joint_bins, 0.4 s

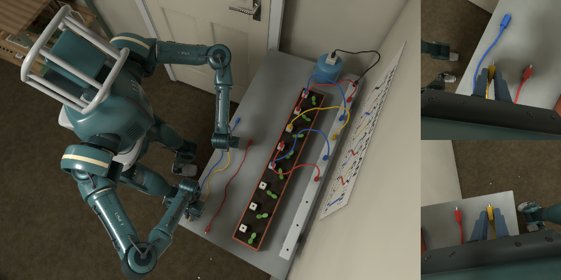R joints 85 48 -123 123 67 -85 5, 306 -271 843, -8 -38 -92, -97 23 -1, 14. L joints 85 9 -119 92 81 -84 -6, 404 85 841, 2 39 -92, 100 -3 1, 14. Torso joints 440. Base. Camera 575 -380 2026, -20 35 -92, 97 21 -13

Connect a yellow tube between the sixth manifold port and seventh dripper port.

148 166 152 144 144 152 109 1 138 135 154 139 131 151 144 0 128 128 128 128
